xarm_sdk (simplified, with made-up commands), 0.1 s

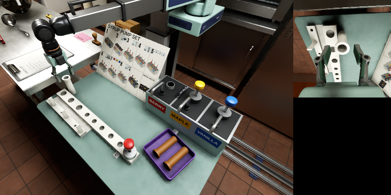R -191 -841 118, 0 0 -100, 0 100 0, 58. Base. Camera 497 -1040 634, -42 52 -75, 76 65 2
arm.set_servo_cartesian([-190.7, -840.5, 118.1, -179.9, 0.1, 179.8])
arm.set_gripper_position(518)
base.move(0.0, 0.0, 0.0)

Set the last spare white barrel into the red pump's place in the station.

arm.set_servo_cartesian([-190.9, -840.7, 115.9, -179.8, 0.1, 179.9])
